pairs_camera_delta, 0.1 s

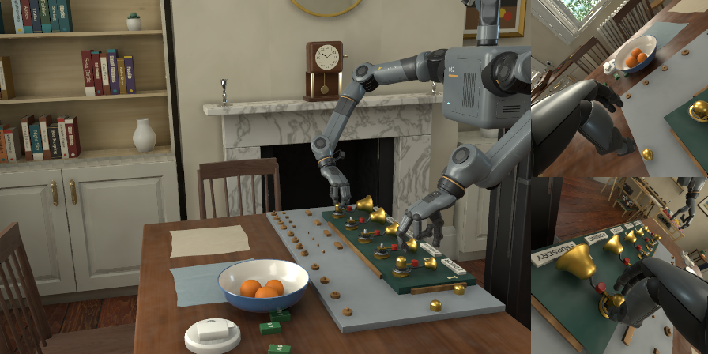R 269 94 1929, 2 97 24, 40 21 -89, 31, tips 17 23 123, 26 70 125, 6 71 124, -13 40 67. L 372 158 1271, 3 97 24, 98 -7 17, 63, tips 17 -7 124, 27 -86 125, 6 -87 125, -13 -40 67. Base. Camera 654, -3 -97 -24

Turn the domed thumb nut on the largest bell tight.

R: position x=-3 y=-1 z=+0 rotation rx=-0.8 ry=-25.2 rz=-6.3 grip=+1 thumb thumb_x=+0 thumb_y=+0 thumb_z=+0 index index_x=+0 index_y=+0 index_z=+0 middle middle_x=+0 middle_y=+0 middle_z=+0 ring ring_x=+0 ring_y=+0 ring_z=+0 | L: position x=+0 y=+0 z=+0 grip=+1 thumb thumb_x=+0 thumb_y=+0 thumb_z=+0 index index_x=+0 index_y=+0 index_z=+0 middle middle_x=+0 middle_y=-1 middle_z=+0 ring ring_x=+0 ring_y=+0 ring_z=-1 | base forward=+0 left=+0 turn_left=+0.0
